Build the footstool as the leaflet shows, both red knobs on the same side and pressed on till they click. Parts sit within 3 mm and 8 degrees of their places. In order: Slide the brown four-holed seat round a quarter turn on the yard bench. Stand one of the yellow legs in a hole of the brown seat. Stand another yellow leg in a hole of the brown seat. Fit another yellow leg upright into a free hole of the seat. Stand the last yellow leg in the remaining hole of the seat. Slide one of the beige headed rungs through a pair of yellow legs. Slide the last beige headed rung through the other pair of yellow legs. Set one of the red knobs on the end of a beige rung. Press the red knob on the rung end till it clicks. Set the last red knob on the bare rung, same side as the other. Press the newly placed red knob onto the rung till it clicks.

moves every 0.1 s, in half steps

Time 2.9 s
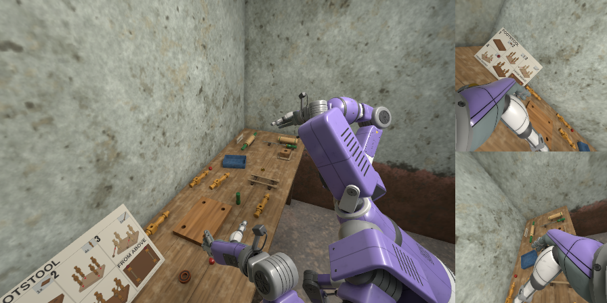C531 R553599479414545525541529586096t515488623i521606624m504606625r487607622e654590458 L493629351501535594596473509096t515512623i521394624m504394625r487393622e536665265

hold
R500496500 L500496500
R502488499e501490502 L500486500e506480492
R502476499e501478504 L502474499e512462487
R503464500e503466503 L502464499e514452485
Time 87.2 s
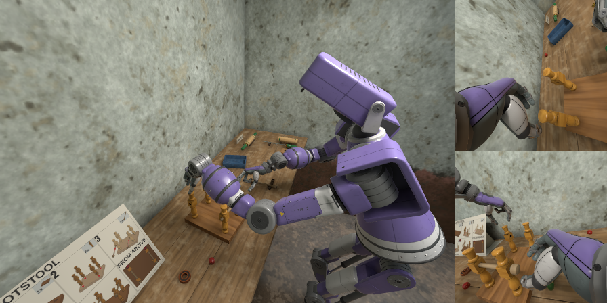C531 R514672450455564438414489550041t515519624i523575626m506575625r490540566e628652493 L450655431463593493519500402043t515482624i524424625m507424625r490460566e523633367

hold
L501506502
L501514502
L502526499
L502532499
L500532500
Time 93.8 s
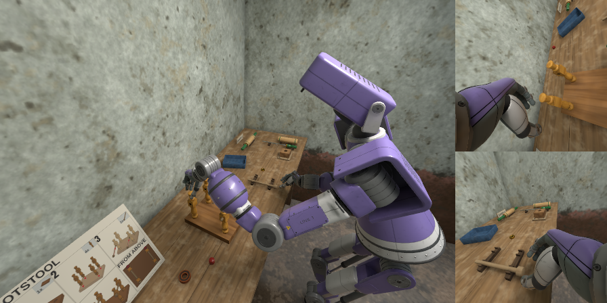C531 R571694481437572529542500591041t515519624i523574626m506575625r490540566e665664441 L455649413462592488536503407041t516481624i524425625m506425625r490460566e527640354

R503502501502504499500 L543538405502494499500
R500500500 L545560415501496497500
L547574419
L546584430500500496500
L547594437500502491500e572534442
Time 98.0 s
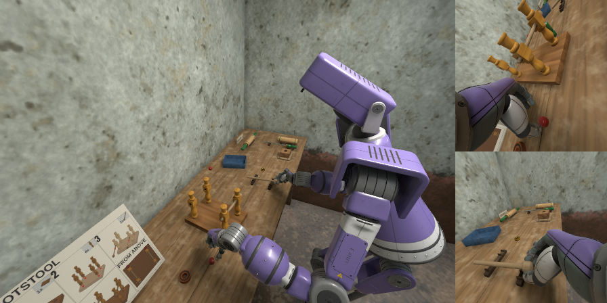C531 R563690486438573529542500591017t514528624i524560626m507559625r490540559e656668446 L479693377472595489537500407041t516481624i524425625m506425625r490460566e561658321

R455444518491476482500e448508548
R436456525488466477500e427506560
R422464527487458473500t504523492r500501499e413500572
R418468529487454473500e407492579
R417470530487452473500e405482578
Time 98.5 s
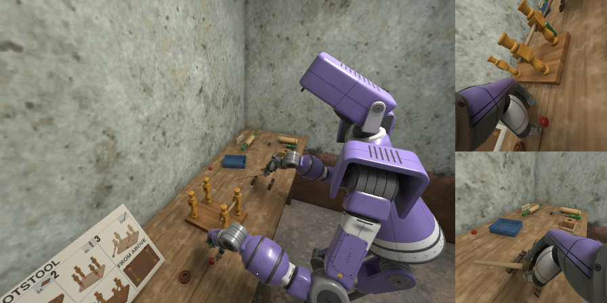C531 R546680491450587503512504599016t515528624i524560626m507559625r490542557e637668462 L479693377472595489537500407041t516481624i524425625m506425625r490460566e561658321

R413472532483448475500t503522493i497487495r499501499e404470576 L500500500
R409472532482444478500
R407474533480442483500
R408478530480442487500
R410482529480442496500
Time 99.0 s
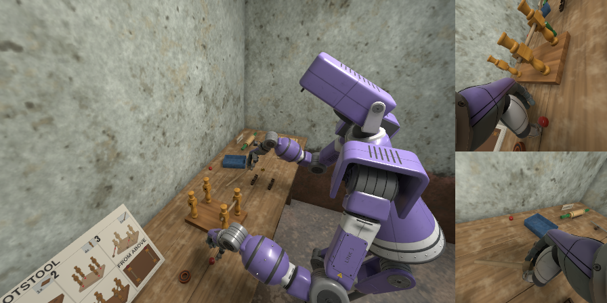C531 R524673498475592469466521591017t515528624i523560626m507559625r489543556e612658480 L479693377472595489537500407041t516481624i524425625m506425625r490460566e561658321

R417488525479446503500m499491497
R423492525481450512500
R430496521483456520500
R440504518486462527500
R447512515489468532500
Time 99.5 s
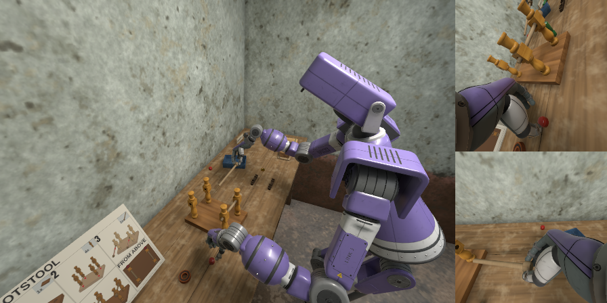C531 R505670503484583446428527564016t515528624i523560626m507559625r489543556e598646487 L479693377472595489537500407041t516481624i524425625m506425625r490460566e561658321

R454518511492476538500
R461522508494482543500
R471526505497488544500
R478528500501494542500
R482524495502498535500
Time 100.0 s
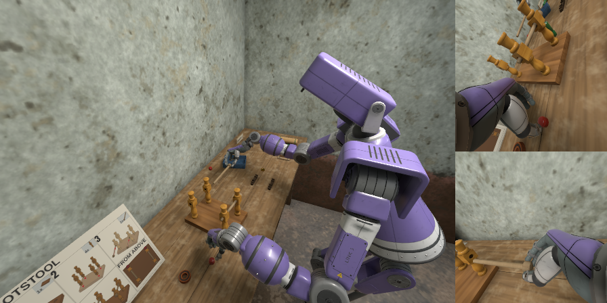C531 R495674505465571439413500550016t515528624i523560626m507559625r489543556e596647484 L479693377472595489537500407041t516481624i524425625m506425625r490460566e561658321

R487518491501502524500
R490510489500502513500
R495506489
R497500495501500502500
hold
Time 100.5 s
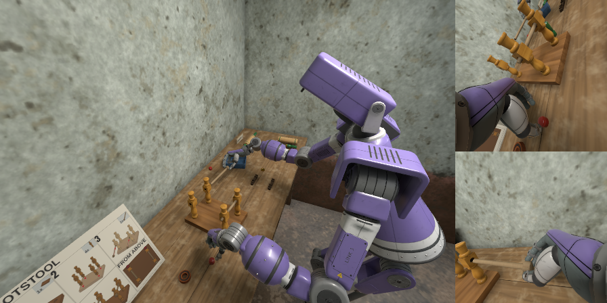C531 R492676503456567440414489550016t515528624i523560626m507559625r489543556e597650480 L479693377472595489537500407041t516481624i524425625m506425625r490460566e561658321

hold
R498500496
R496500491500502500500
R494498487
R493498486502502499500
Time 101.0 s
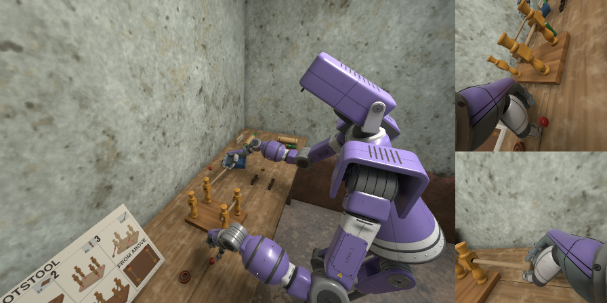C531 R491676501456567441415489551016t515528624i523560626m507559625r489543556e597651479 L479693377472595489537500407041t516481624i524425625m506425625r490460566e561658321

R494498487
R494500487
R493500486
R492500484
R493500486
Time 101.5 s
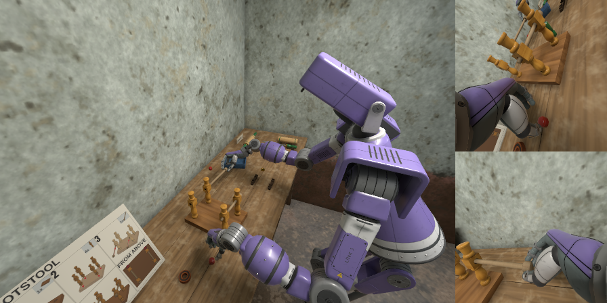C531 R489676497455568441415489551016t515528624i523560626m507559625r489543556e596652478 L479693377472595489537500407041t516481624i524425625m506425625r490460566e561658321

R493500490
R496500496
R499500498
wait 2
R500500500
R496500497
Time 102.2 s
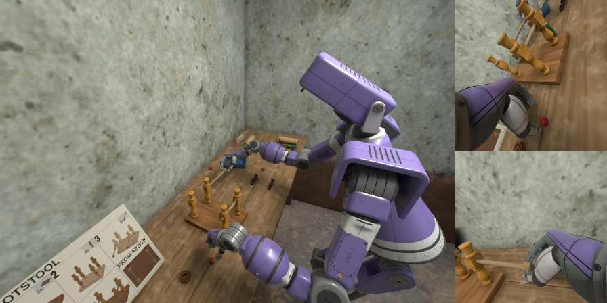C531 R488676496455568441415489551016t515528624i523560626m507559625r489543556e596652477 L479693377472595489537500407041t516481624i524425625m506425625r490460566e561658321

R491500487e499498503
R485500474498498501500e500496504
R481500465e496498500
R475500459t504522493m499492497e493500495
R474498457e494498496
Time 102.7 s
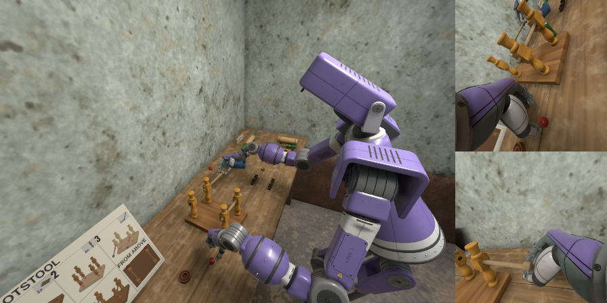C531 R484676489456567440415489551017t515528624i523560626m506559625r489543556e595652477 L479693377472595489537500407041t516481624i524425625m506425625r490460566e561658321

R474498457e494494501
R475498459e492492502
R477500458e491494500
R477500458e490494498
R480500463e488494493
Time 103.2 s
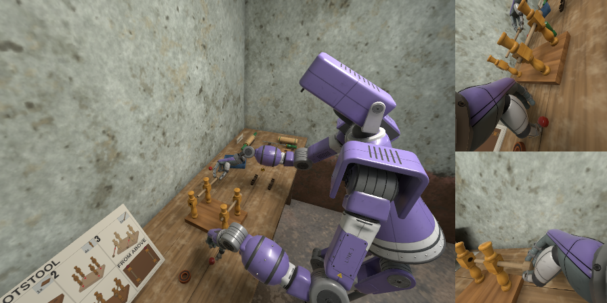C531 R478676478456567440415489551016t515528624i523560626m506559625r489543556e592650477 L479693377472595489537500407041t516481624i524425625m506425625r490460566e561658321

R482500473e488496490
R488500479
R489502483
R491498482
R489500478
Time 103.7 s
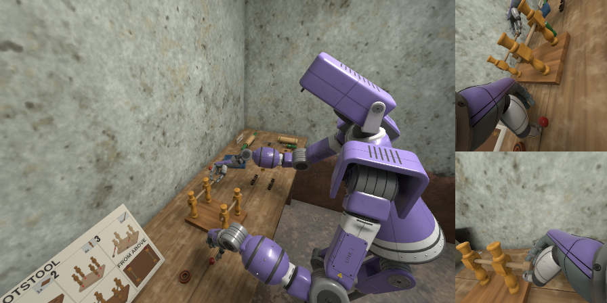C531 R474676472456567440415489551016t515528624i523560626m506559625r489543556e590649474 L479693377472595489537500407041t516481624i524425625m506425625r490460566e561658321

R485500474
R483500470
R483500470
R486498476
R488498481
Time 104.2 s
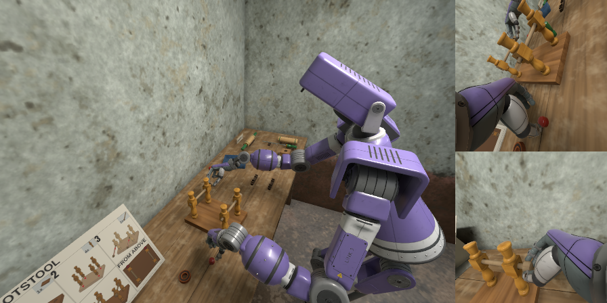C531 R470676465456567440415489551016t515528624i523560626m506559626r489543556e586649470 L479693377472595489537500407041t516481624i524425625m506425625r490460566e561658321

hold
hold
R499500498
Rt502522493m499493497
hold
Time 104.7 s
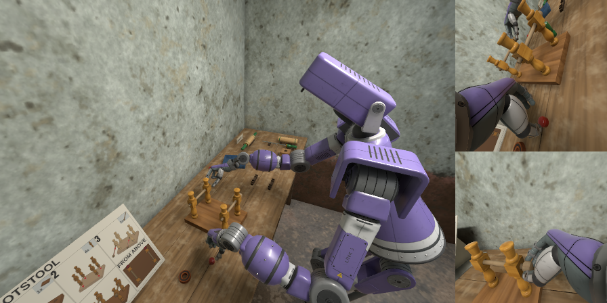C531 R469676464456567440415489551016t515528624i523560626m506559626r489543556e586649470 L479693377472595489537500407041t516481624i524425625m506425625r490460566e561658321

hold
R499500498
hold
R497502499498498501500
R499502498
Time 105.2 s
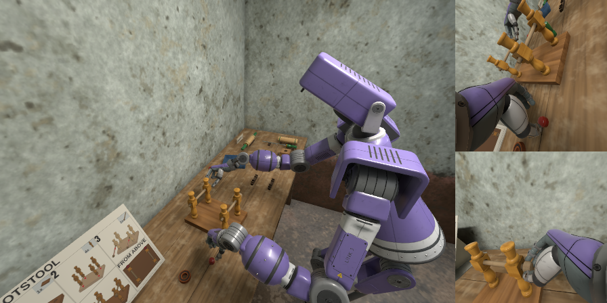C531 R469676464456567440414489550016t514528624i523560626m505559626r489543556e585648469 L479693377472595489537500407041t516481624i524425625m506425625r490460566e561658321

hold
hold
Ri498486494m501494497
hold
hold
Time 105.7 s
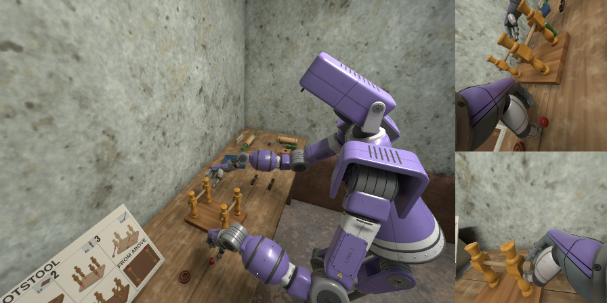C531 R469676464456566440414489550017t514528624i523561625m506559625r489543556e585648469 L479693377472595489537500407041t516481624i524425625m506425625r490460566e561658321

hold
R499500498t502511497i499493498m499496499
R498500496t500499500i500499500m499500500
Ri500501500m500501500
Rt500499500i500501500m501502500
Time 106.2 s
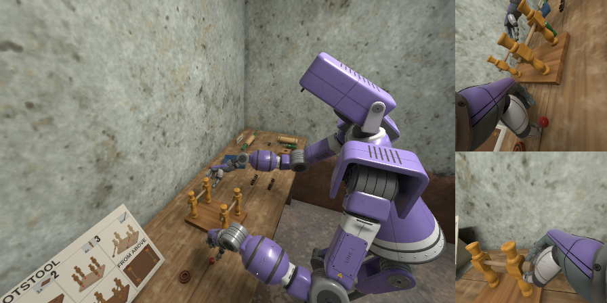C531 R469676463456566439414489550020t514526624i523562626m506560626r489543556e585648469 L479693377472595489537500407041t516481624i524425625m506425625r490460566e561658321

Rt500499500i500502500m501502500
Rt500498500i500503500m500503500
R502498504t500493500i500510500m500510500r500499504
R504496509t501492500i500511500m500512500r500499505
R511492517t501495500r501499505
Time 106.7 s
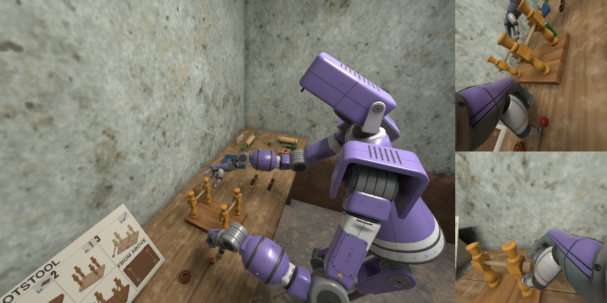C531 R470676464456566440414489550038t515519624i523573626m506572626r489542560e585648470 L479693377472595489537500407041t516481624i524425625m506425625r490460566e561658321

R518490527r501499505
R521486534r500499505
R522484536
R519486529
R512492519e513496522
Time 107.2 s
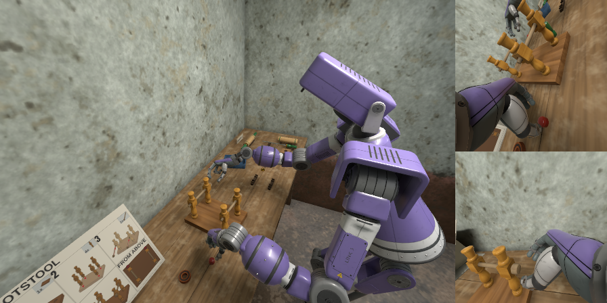C531 R475672472456566440414489550041t515518624i524575626m506574626r490541565e590649475 L479693377472595489537500407041t516481624i524425625m506425625r490460566e561658321

R504496509e506494517
hold
hold
hold
L497508499
L492518497
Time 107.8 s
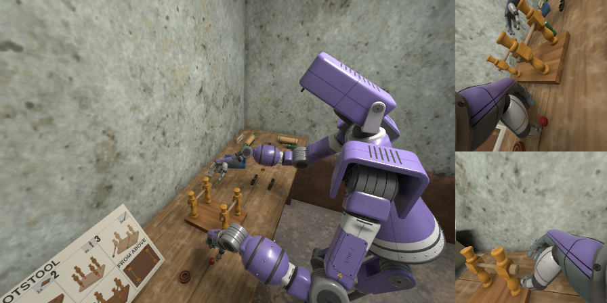C531 R475672473456566439414489550041t515518624i524575626m506574626r490541566e590649477 L479694377472595489537500407041t516481624i524425625m506425625r490460566e561658321

L487532497498502501500
L486542494
L487542495501502502500
L489536496t499497500i500502500m500503500
L492524497t499495500i500505500m500505500
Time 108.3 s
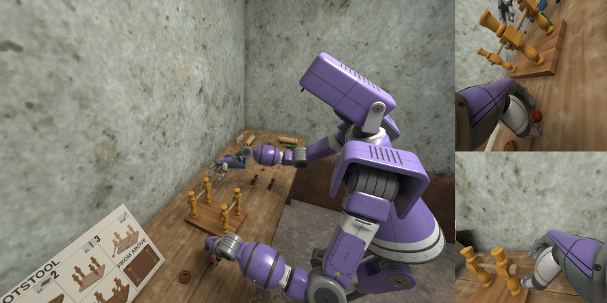C531 R475672473456566440414489550041t515518624i524575626m506574626r490541566e590649477 L475703375471595489536500407038t515479624i524426625m506427625r490460566e560658323

L495514498m500505500
L497506499t500495500i500505500m500505500
Lt500496500i500505500m500505500
Lt500495500i500505500m500505500
Lt500495500i500505500m500505500
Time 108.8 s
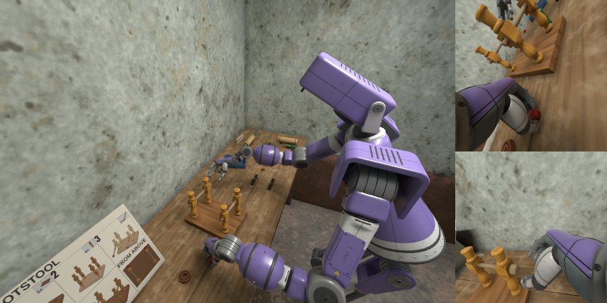C531 R475672473456566439414489550041t515518624i524575626m506574626r490541566e590649477 L475705375471595489536500407023t515472625i524435625m506435625r490460566e560658323

Lt500495500i500505500m500505500
Lt500500499i500501500m500505500
Lt501495498i500502499m500502499
Lt501488497i499504499m500503498r500500497
Lt501483496i499507498m499505497
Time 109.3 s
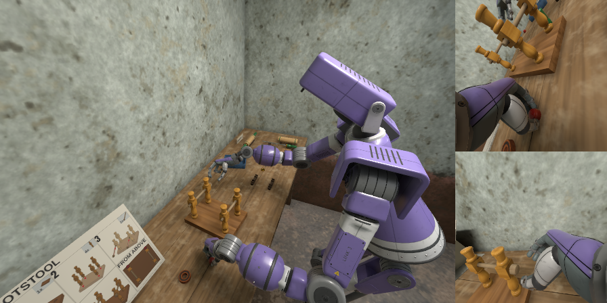C531 R475672473456566439414489550041t515518624i524575626m506574626r490541566e590649477 L475705375471595489536500407018t515470624i524436626m507437625r490459565e560658323

Lt501485496r500500497
R502500499 Li499509497m500507497r500500497
R509500496497500499500 L500496500t502486496i498509497r500500497
R518502491493502499500t500503500i500496499m500496499 L500488500r500500497
R535504481487504500500t500509500i500490500m500491500 L500470500t502485496r500499497
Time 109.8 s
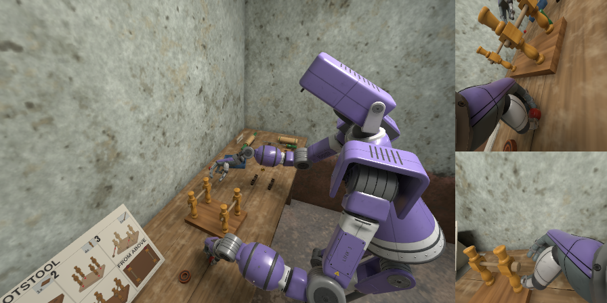C531 R477672471456564438415491551037t515520624i524572625m506572625r490541566e592650477 L475703375471595489536500407017t515469624i524436625m506438625r490459560e560658323

R554504469481504498500t500512500i500488500m500487500 L500454500t502485495e494496496
R572506456472504494500t500511500i500488500m500488500 L501440502500498496500t502484495i499509497r500499497
R584510445464504491500t500509500i500494500m500494500 L500434504502494490500i499510497
R588512439463502487500t500503500i500496500m500497500 L499440507506488481500
R589514436462498485500t500499500 L498454510513482471500i498510497r500499499
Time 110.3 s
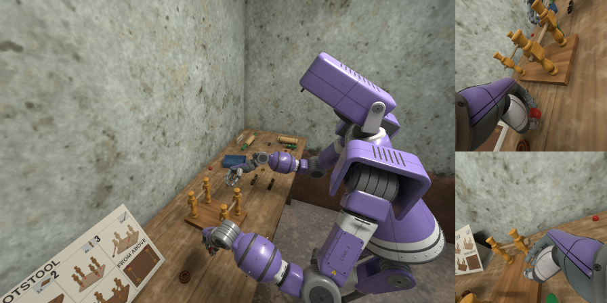C531 R498674458457549424417512554011t515533624i524559626m506559626r490541566e610661472 L475688376481598491541499409017t515469624i525436625m506438625r490458556e555656322

R578512441466496486500t500505498i500496498m500496498 L496470515517474463500
R565510450471496486500t500502500i500500499m500499500 L497482517520470454500
R547506464479498488500t500503499i500499499m500498499 L498488519522466449500
R527504478486498494500t501507498i499497500m500497499r500500498 L497490517520468450500
R511502490494498496500t501513495i499493498m499494497r500500497 L499490516521468452500
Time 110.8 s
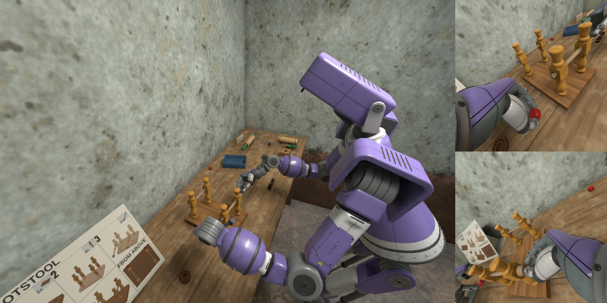C531 R511675447463536414418530548000t516540622i523555624m506555624r490541564e623666468 L476684381523597509563492423017t515469624i524436625m506438625r490457556e546654331

Rt501511496 L499490516520466450500
R500500500t499493503i501505502m500505502r500499502 L499494516520466450500
Ri501505502 L499492516520468450500
L501494515521468452500
L503494516521466452500
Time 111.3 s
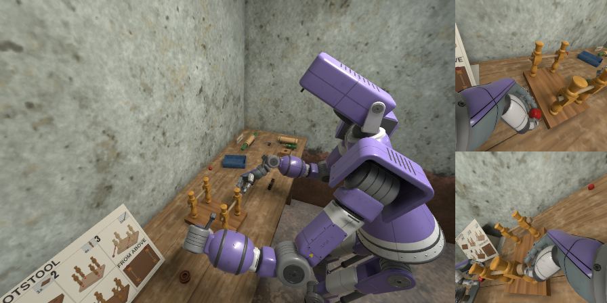C531 R511675447463536414418531548007t515536624i524558626m506558625r490540566e623666468 L478681387556574538576473441017t515469624i524436625m506438625r490457556e540652338

L503496516521468452500
L503494516520468450500
L505494515519468453500
L506496517519468453500
L508498516516474461500
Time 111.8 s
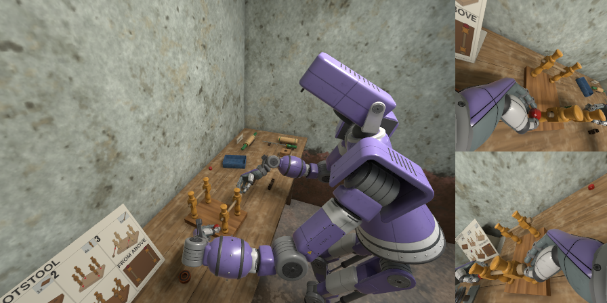C531 R511675447463536414418531548008t515536624i524558626m506558625r490540566e623666468 L480678392565537566574448456017t515469624i524436625m506438625r490457556e540652343

L508498516514480469500
L509500513508486480500
L505498511504494489500
L503498505501498497500
L501500502
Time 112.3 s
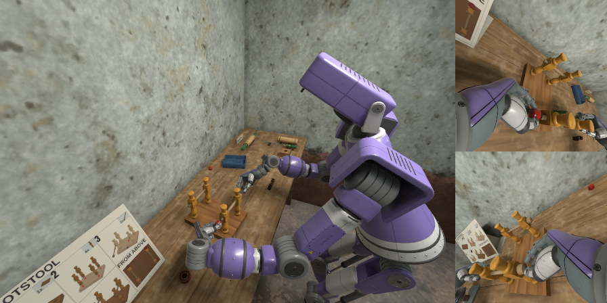C531 R511675447463536414418530548008t515536624i524558626m506558625r490540566e623666468 L481677395564525573570441459017t515469624i524436625m506438625r490457556e542654345

hold
hold
R498500496 L503500501502498499500t503484495
R496500491 L504500504502494499500
R491500487 L507500505502492499500
R490498485 L509500505502492499500
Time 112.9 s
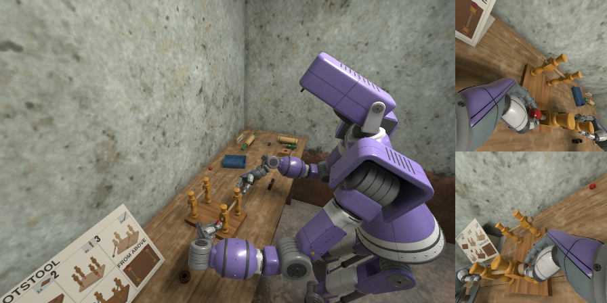C531 R510675446463536414418530548008t515536624i524558626m506558625r490540566e622666467 L482677396561524575571441461017t515469624i524436625m506438625r490457556e544656345

R492498488 L508502507502494499500
R496500493 L507500510
L506500513
L506500513
L505500511
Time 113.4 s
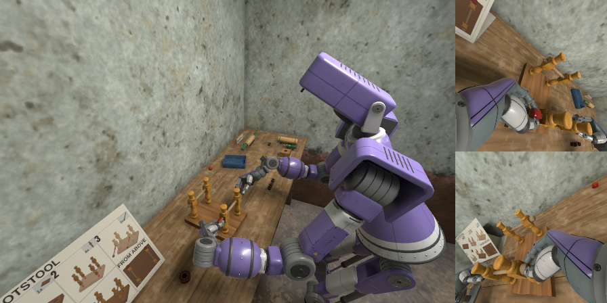C531 R509675444463536414418530548008t515536624i524558626m506558625r490540566e621666466 L484677399559524577572441463017t515469624i524436625m506438625r490457556e547658346

L506500508
hold
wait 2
L501500502t501492498i499506499m500503499
Lt500499500i500501500m500501500
L501500502t500501500i500499500m500499500
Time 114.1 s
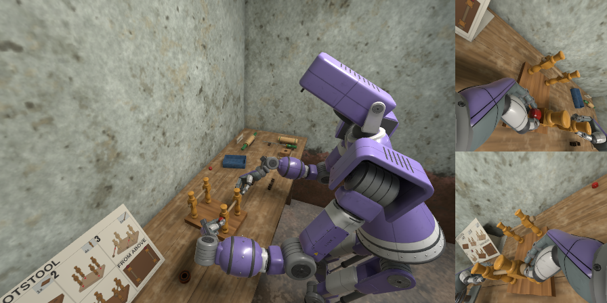C531 R509675444463536414418530548008t515536624i524558626m506559625r490540566e621666466 L485677400559524577572441463019t515470624i525435626m506438625r490457556e548659346

Lt500501500i500498500m500498500
Rt500499500 Lt500502500i500498500m500498500
Lt500502500i500497500m500497500
L498500496t500505500i500496500m500494500r500501504
L494500492t500496500i499505500m500503500r500503510
L489498483t500494500r500502509
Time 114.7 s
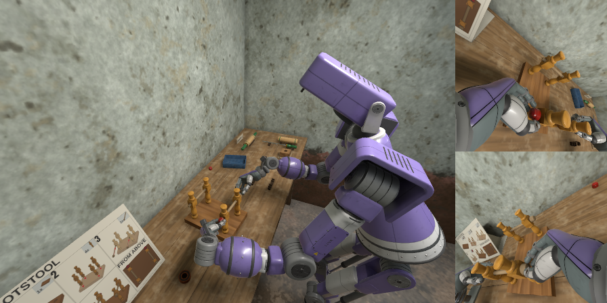C531 R509675444463536414418530548008t515535624i524558626m506559625r490540566e621666466 L484677399559524577572441463026t515473624i524432626m507433625r490459561e548659346

L488496479i499507500
L491496482t500495500i500502499m500505500
L495498489t500496500m500505500
Lt500496500m500505500
Lt500498499i500502500m500501499
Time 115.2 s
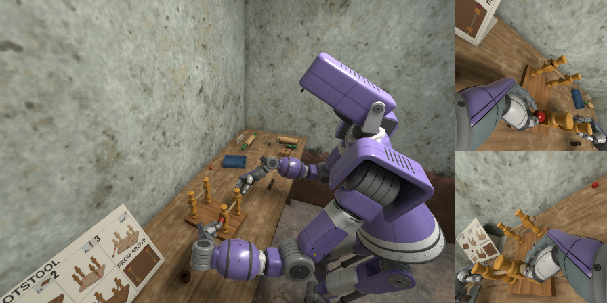C531 R509675444463536414418530548008t515535624i524558626m506559625r490540566e621666466 L482676396559523577572441463010t515465624i524438625m507442625r490460566e546657345

L502500504t501492497i499506499m500503498r500500498
Lt500498500i500503500m500501500r500500501
Li500503500m500501501r500500501
Lt500503501i500499501m500499501
Lt501494498i499503499m499503499r500500498
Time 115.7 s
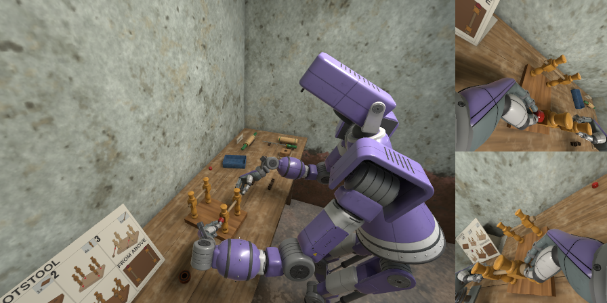C531 R509675444463536414418530548008t515535624i524558626m506559625r490540566e621666466 L482676396559524577572441463004t515462624i523442625m506444625r490460566e546657345

Lt500501500i500501500m499500500r500501500
Lt500495499i500502499m500502499r500500499
R499500498 L501500502t501489496i499505498m500505497r500499498
L503500505t502483493i499508497m500508496r500500497
R498500496 L504502509i499506498r500500497
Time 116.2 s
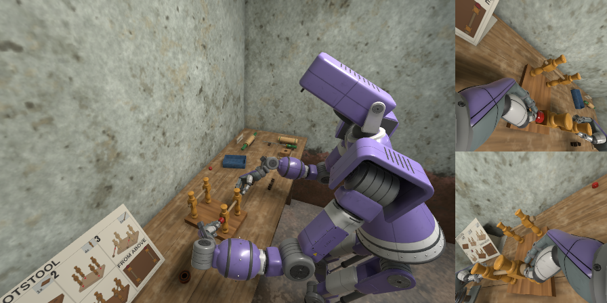C531 R509675444463536414418530548008t515535624i524558626m506558625r490540566e621666466 L482676397559524577572441463000t516454622i523445624m506448623r490460563e546658345

R496500493t500501500 L505502511t500494497i499503499m500502499r500500497
R495500489 L508502512t499504502i500498501m500497502r500500503
R493500486 L510502515t500501501i500499500m500499501r500500502
R491500482 L513504518r500500501e508506516
R492500479t502502500 L514504520i500501500r500499498e508508516
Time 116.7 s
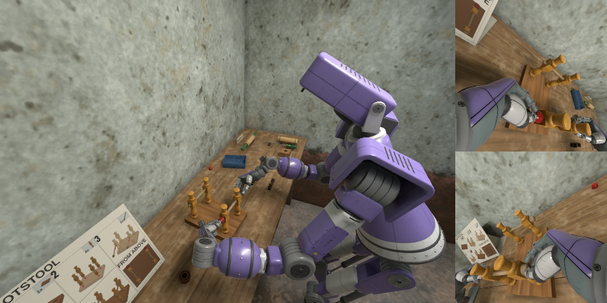C531 R508675444463537415418530549008t513534625i524558626m506557624r490540566e620666466 L483676397558524578573442464000t515456622i523443624m506447624r490460563e547658346

R490500476m501502502 L515506522r500499498
R491502473 L515506526t501499500r500499498
R490502471496498500500t503502500 L516506528r500500498
R489502470t504502500m501504504 L519506529
Ri499500500 L519508529
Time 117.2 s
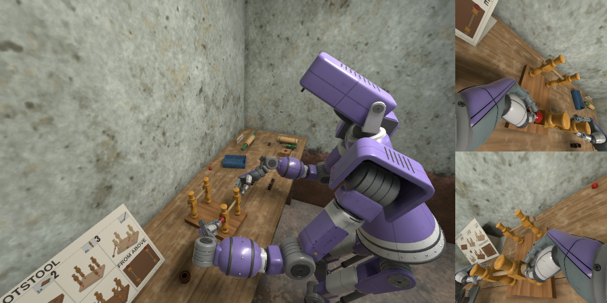C531 R508675444463537415418531549008t513534625i524558626m506556623r490540566e620666466 L483676397558524578573442464000t514456622i524443625m506447623r490459560e547658346

Rm501505505
Rt505503500
Rt505503499m501506505
Ri500500499m502507505
R492500470t506504499m502508505 L515508526
R493500472t506501500i500504500m502512506 L514508524
R496500478t505496500i500508500m501518506 L512508519t501503501i500500499m500497501r500500501
R499500485t504495500i500508500m501519506 L511508513t501511502i500495500m500492502r500501504
